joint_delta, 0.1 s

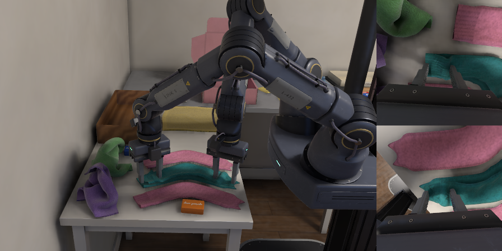R joints -36 58 10 103 -38 40 12, 345 87 791, 0 0 -100, 89 -45 0, 47. L joints -7 61 6 74 -31 54 -30, 570 91 791, 0 0 -100, -87 -49 0, 47. Torso joints 481. Base. Camera 489 971 1371, -3 -91 -42, -100 2 3

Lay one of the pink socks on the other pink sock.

R503477510503511521491500 L494484504499505517499500 B500500500
